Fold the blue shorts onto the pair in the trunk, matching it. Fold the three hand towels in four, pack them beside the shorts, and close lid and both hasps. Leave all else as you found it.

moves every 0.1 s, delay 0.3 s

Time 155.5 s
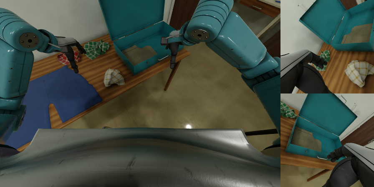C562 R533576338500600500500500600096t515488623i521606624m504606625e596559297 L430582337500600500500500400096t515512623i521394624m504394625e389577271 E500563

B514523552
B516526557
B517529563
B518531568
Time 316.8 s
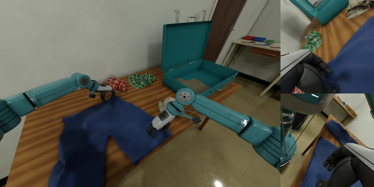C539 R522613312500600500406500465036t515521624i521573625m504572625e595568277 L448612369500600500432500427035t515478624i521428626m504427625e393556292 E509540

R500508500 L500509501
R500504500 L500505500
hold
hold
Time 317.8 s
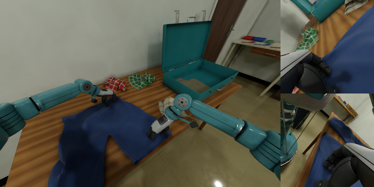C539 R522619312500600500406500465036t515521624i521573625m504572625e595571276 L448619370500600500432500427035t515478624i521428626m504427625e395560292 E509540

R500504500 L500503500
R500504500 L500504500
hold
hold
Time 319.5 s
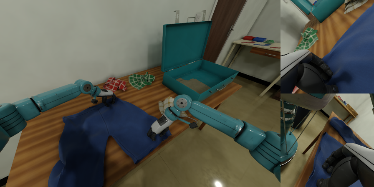C539 R522620312500600500406500465024t515526625i521566625m504565625e594572276 L448620370500600500432501427023t515474625i521436626m504436625e395560292 E509540

Rt501506500i500495500m500494500 Lt500492499i500507499m500506499
Rt501506500i500495500m500494500 L500504500t500492499i500507499m500506500
Rt501506500i500495500m500494500 Lt500492499i500507499m500505500
Rt500507499i500495500m500494499 Lt500497499m500505500
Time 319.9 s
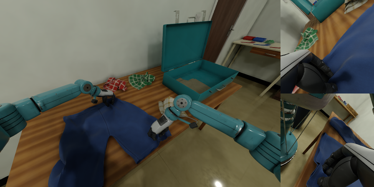C539 R522620312500600500406500465015t514530625i521561625m504560626e594572276 L448620370500600500432500426013t515470625i522443626m504441626e395560292 E509540

R501503500t500507499i500494500m500493499 Lt500499499i499506499m500506500
Rt500503499i500494500m500498499
Ri500493499 Li499505499m500506500
Ri500492498 Lt501490498i499505498m500502498
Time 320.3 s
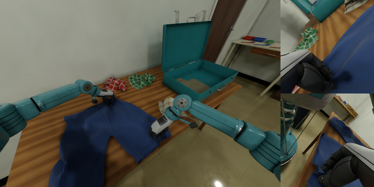C539 R522620312500600500406500465007t515533625i521556626m504555626e594572276 L448620370500600500432500426005t515467625i522448626m504447626e395560292 E509540

R501503501t502515495i499491496m501493497 Lt502479493i499511495m500505496
Rt503526491i498485493m501490496 Lt504469488i498517492m501507495
Rt504534485i497482490m501487494 Lt504468486i498519490m501508495
R501503500
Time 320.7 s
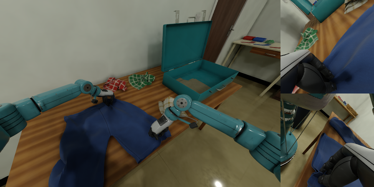C539 R521620312500600500406500465005t515533625i522551626m504555626e594572276 L448621370500600500432500427001t514467625i521451625m504451625e395560292 E509540

R501504500 L500504500i497520490
Ri497482491
hold
R501503500 Lm500508496
Rt504531486
hold
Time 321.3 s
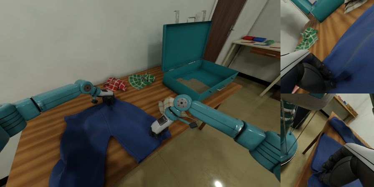C539 R522620312500600500406500465000t515536624i522550625m504553625e594572276 L448621370500600500432500426000t514465624i521451625m505452624e395560292 E509540

Lt504469487
hold
hold
Lt504468486i497521489m502508496
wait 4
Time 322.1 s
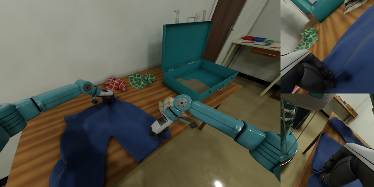C539 R522620312500600500406500465000t515537624i521551625m504553625e594572276 L448621370500600500432500426000t514465624i521451625m503453624e395560292 E509540

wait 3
R500497500 L500497500
R500489500 L500489500500499500500
R499479500 L501479501
R499472499 L501473501
R499470499 L501471501
R499470500 L501471501
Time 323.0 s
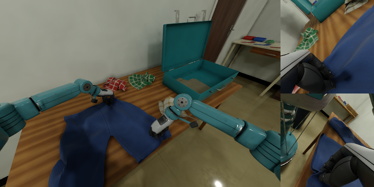C539 R522618312500600500406500465000t515537624i521551625m504553625e595571275 L448619369500600500433500426000t514464624i521450625m504453624e395559292 E509540

R499469500 L501470501
R499470499500500500500 L501471501
R499473499i498481490 L501473501
R499477499e501486504 L501477500
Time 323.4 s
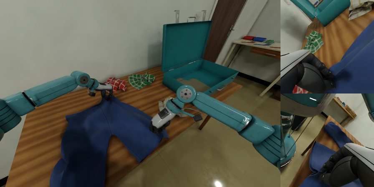C539 R521606312500600500406500465000t515537624i521551625m504553625e596566277 L448607370500600500433500426000t514464624i521450625m504453624e393555292 E509540

R499481500 L501482500
R500486500 L500487500
R500493500 L500493501
R500498500
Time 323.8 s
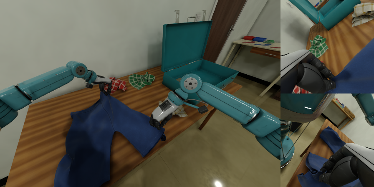C539 R521595311500600500406500465000t515537624i521551625m504552625e596561279 L449596370500600500433500426000t514464624i521450625m504453624e393551293 E509540

hold
hold
hold
hold
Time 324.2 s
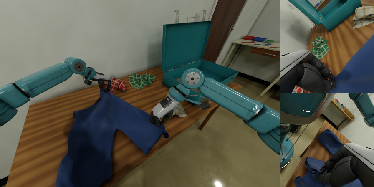C539 R521591311500600500406500465000t515537624i522551625m504552625e596559280 L449592370500600500433500426000t514464624i521450625m504453624e393550293 E509540

hold
R500506500 L500505499500500501500
R500512500 L500510499
R500519501 L499516499e499503499
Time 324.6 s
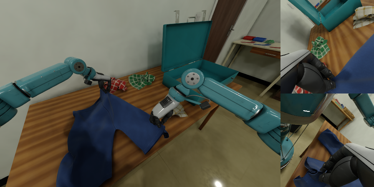C539 R521591311500600500406500465000t515537624i522551625m504552625e596559280 L449592370500600500433500426000t514464624i521450625m504453624e393550293 E509540

R500523501 L498520499e498504498
R499525500 L497522498
R499525500 L497524498
R497524498 L496524497
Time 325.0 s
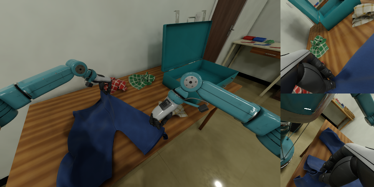C539 R521596312500600500406500465000t515537624i522551625m504552625e596561280 L449596370499600500433500426000t514464624i521450625m504453624e393551293 E509540

R494524496 L494523496
R491523495 L493522496
R489522494 L492521496
R489519493 L493520496
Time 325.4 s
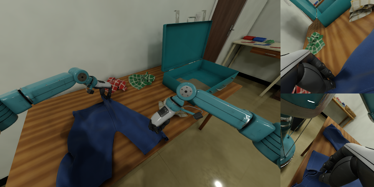C539 R520606311500600500406500465000t515537624i522551625m504552625e595566278 L447606369499600500433500426000t514464624i521450625m504453624e392554292 E509540

R490516493 L493517496
R492512494 L494512497
R493508496 L495509497
R496504498 L498505498
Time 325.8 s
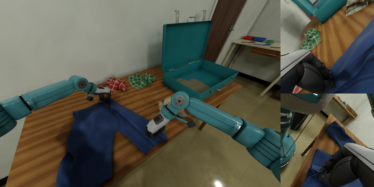C539 R516615309500600500406500465000t515537624i522551625m504552625e593571277 L444615367499600500433500426000t514464624i521450625m504453624e391558290 E509540

hold
hold
hold
L500500500500500500500
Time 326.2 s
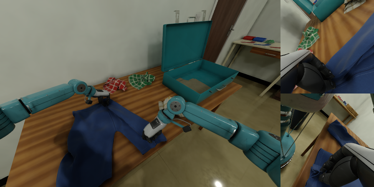C539 R513619307500600500406500465000t515537624i522551625m504552625e591573277 L443618366500600501433500426000t514464624i521450625m504453624e390559288 E509540

hold
hold
hold
L500500500
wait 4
Rt503526489i498485493m501493497 Lt504473489i498517492m501505497
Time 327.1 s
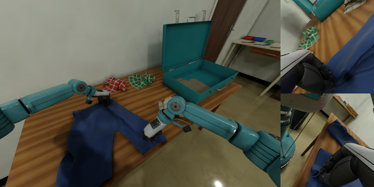C539 R513619307500600500406500465000t515537624i522551625m504552625e591573277 L443618366500600501433500426000t514464624i521450625m504453624e390559288 E509540

Rt501509496i499501498m500505499 Lt502491496i499500498m500492500
Rt500490500i500517500m500515500 Lt501509500i500484501m500480501
Rt501484500i501520500 Lt501515500i500480501
Rt501481500i501521500m500516500 Lt501518501i500481500m501484500
Rt500489500i500510500 Lt500511500i500482498m501484500
Rt500496500m500509501 Lt500504500i500493499m501486500
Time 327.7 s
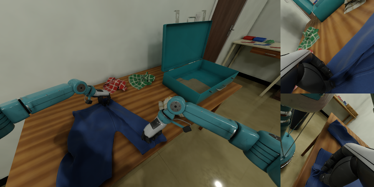C539 R513619307500600500406500465009t515535624i521558625m504561624e591573277 L443618366500600501433500426008t515466624i521444625m504442624e390559288 E509540

Li500499500m501489500
Rt500501500i500499500 Lt500499500m500494500
Rt500501500 Lt500493499i500501500m500501500
Lt501487498i500503499m499506500
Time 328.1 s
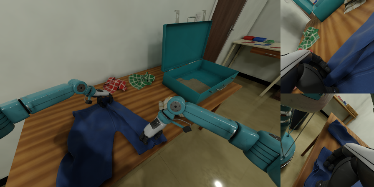C539 R513619307500600500406500465038t515520624i521573625m504573625e591573276 L442618366500600501433500426041t515480624i521424625m505423625e390559288 E509540

Lt500501500i500501500m499504501
Rm500500501 Lm499504501
Lm500503501
Rm500499500 Lm500503500
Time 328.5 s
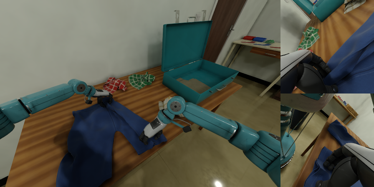C539 R513619307500600500406500465037t515521624i521573625m504574625e591573276 L443618366500600501433500426031t516472623i521428625m504424625e390559288 E509540

hold
hold
Rm500499500
Lm500501500
hold
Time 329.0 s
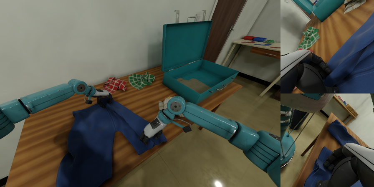C539 R513619307500600500406500465036t515521624i521573625m504573625e591573276 L443618366500600501433500426036t515479624i521428625m504428625e390559288 E509540

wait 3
R499488500 L500491500
R499475500 L500480500499501500500
R500460500 L500465500
R501454500499502500500 L500457499m500499500
R505456499500508500500 L501457495
R512463496500514499500 L502464490
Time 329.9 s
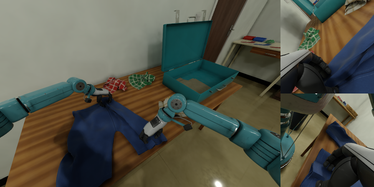C539 R513614307500600500406500465036t515521624i521573625m504572625e591571277 L443614366500600500433500426036t515479624i521428625m504428625e389557288 E509540

R525468493500517500500 L503470482
R535472491500518500500e539484479 L505473475
R543477489499517500500e542485471 L507477469
R546482487499516500500e541487466 L508482467
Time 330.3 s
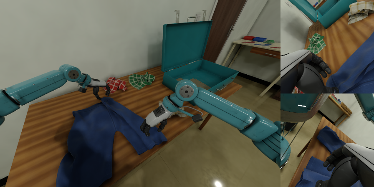C539 R515596306501600500403501475036t515521624i521573625m504572625e596564278 L443597364500600500432500426036t515479624i521428625m504427625e387551287 E509540

R544488487499513500500 L507487468
R539493489500511500500 L506492472
R531496492500508500500 L505495478e492493490
R523498494500505500500 L503498483
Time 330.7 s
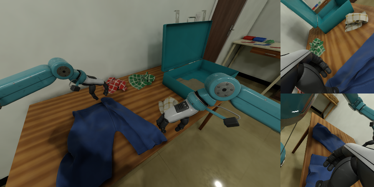C539 R532586302500600500400500500036t515521624i521573625m504572625e613558267 L446587352499600500432500426036t515479624i521428625m504427625e381547282 E509540

R512500497499503500500 L502499491
hold
hold
hold
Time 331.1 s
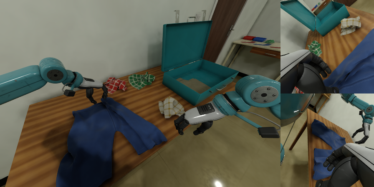C539 R546584298500600501401500512036t515521624i521573625m504572625e623555254 L448584342499600500432500426036t515479624i521428625m504427625e377545277 E509540

R500499500 L500499500
R500494500e496502500 L500494500e501502499
R500485499e493501499 L500485499e504502498
R500478499501500499500e490496498 L499478499e506499498
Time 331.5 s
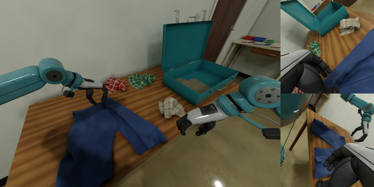C539 R547584298500600500401500514036t515521624i521573625m504572625e623555253 L448585341500600500432500426036t515479624i521428625m504427625e377545277 E509540

R500476499e490492498 L499476499e507496498
R500478500500500500500e490491498 L500478500e508495498
R500484501e491493498 L501485501e508498499
Re492500500 Le507505500
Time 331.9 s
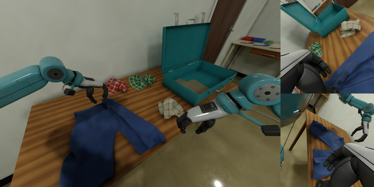C539 R547583300500600500401500514036t515521624i521573625m504572625e621559256 L448584343500600500432500426036t515479624i521428625m504427625e379550279 E509540

L500500501
R500501501
hold
hold
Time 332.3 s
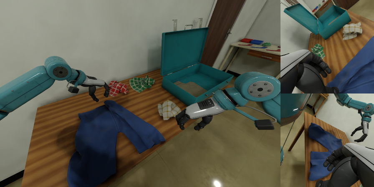C539 R548584304500600500401500514036t515521624i521573625m504572625e618565258 L449585347500600500432500426036t515479624i521428625m504427625e383558282 E509540

hold
B500499503
B500498508
B500495515
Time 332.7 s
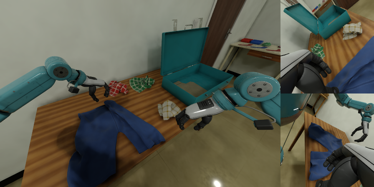C539 R548584304500600500401500514036t515521624i521573625m504572625e618565258 L449585347500600500432500426036t515479624i521428625m504427625e383558282 E509540

B501493522
B501491530
B501489536
B501487542
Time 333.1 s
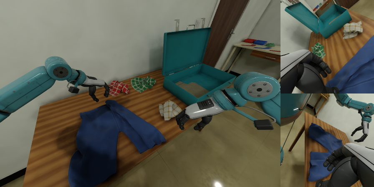C539 R548584304500600500401500514036t515521624i521573625m504572625e618565258 L449585347500600500432500426036t515479624i521428625m504427625e383558282 E509540

B502486548
B502484554
B503482559
B503481564
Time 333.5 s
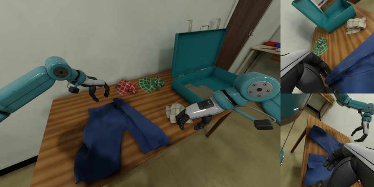C539 R548584304500600500401500514036t515521624i521573625m504572625e618565258 L449585347500600500432500426036t515479624i521428625m504427625e383558282 E509540

B503480568
B503479572
B503477575
B503476578
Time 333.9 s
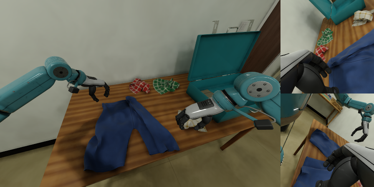C539 R547584304500600500401500514036t515521624i521573625m504572625e618565258 L449585347500600500432500426036t515479624i521428625m504427625e383558282 E509540

B504476581
B504476583
B504475584
B504475584
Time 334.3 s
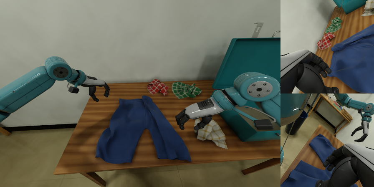C539 R548584304500600500401500514036t515521624i521573625m504572625e618565258 L449585347500600500432500426036t515479624i521428625m504427625e383558282 E509540

R501500499500500500500 B504475584
R500500500 B504475583
B504475582
B504476580
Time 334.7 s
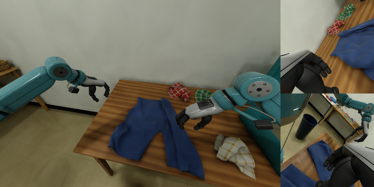C539 R548584304500600500401500514036t515521624i521573625m504572625e618565258 L449585347500600500432500426036t515479624i521428625m504427625e383558282 E509540

B503477578
B503478575
B503479572
B503480568
